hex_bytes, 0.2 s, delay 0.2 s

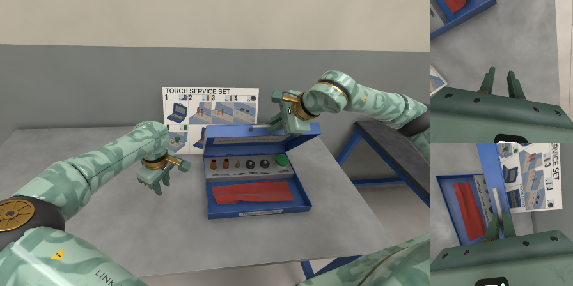R 192 377 484, -35 82 45, -9 -50 86, 10. L -137 539 362, 1 100 0, -49 0 -87, 28. Base. Camera 688, 4 69 73, 100 -5 0

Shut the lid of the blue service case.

7D95D887B86C7F7819EB4800800800800800800BF4800800800
